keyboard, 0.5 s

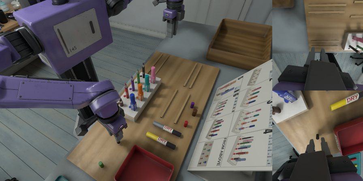R -111 533 274, 0 100 0, 74 0 -67, 25. L 141 425 739, 0 100 0, -67 0 -74, 21. Base. Camera 610, -6 74 67, 100 7 0

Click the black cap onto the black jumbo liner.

R> f26
